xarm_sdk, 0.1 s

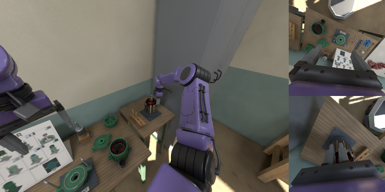R 420 -645 141, 1 0 -100, -55 84 0, 16. L 424 -20 416, 0 0 -100, 0 100 0, 94. Base. Camera 105 -69 670, 51 -63 -58, -78 -63 0
right.set_servo_cartesian([419.7, -645.3, 140.5, -179.9, 0.6, -146.8])
right.set_gripper_position(143)
left.set_servo_cartesian([423.7, -19.6, 416.5, -180.0, 0.0, -180.0])
left.set_gripper_position(850)
base.move(0.0, 0.0, 0.0)

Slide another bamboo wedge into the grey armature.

right.set_servo_cartesian([418.8, -645.0, 147.7, -179.9, 0.6, -146.8])
left.set_servo_cartesian([423.5, -19.3, 416.6, -180.0, 0.0, -180.0])
